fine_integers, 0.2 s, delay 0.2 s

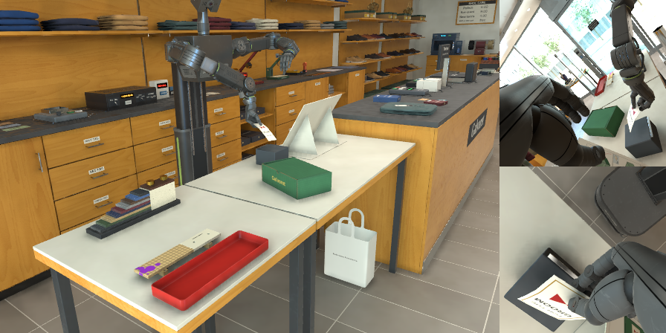R 517 -74 976, 80 11 -60, -59 -8 -80, 0, tips 13 32 104, 21 39 104, 5 42 103, -8 33 49, -18 33 44. L 414 228 1202, 22 -42 -88, -42 78 -47, 38, tips 13 -14 104, 18 -64 105, 3 -65 105, -11 -65 102, -23 -67 91. Base. Camera 1806 -1431 1372, -67 67 -31, 71 70 -3
51723,-7353,97613,-17529,15311,-7701,0,1262,3156,10358,2086,3877,10434,490,4175,10332,-804,3339,4861,-1789,3327,4397,41392,22800,120191,-7158,28552,-7117,3754,1273,-1433,10421,1767,-6424,10529,337,-6472,10547,-1071,-6542,10211,-2274,-6673,9139,0,0,0

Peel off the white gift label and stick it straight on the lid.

51737,-7329,98182,-17559,15340,-7679,0,1462,4357,9958,1792,3289,10169,512,3775,10131,-804,3439,4761,-1789,3427,4297,41383,22779,120203,-7157,28552,-7087,3749,1289,-1428,10418,1763,-6434,10528,334,-6459,10547,-1073,-6524,10208,-2285,-6673,9138,2,2,0
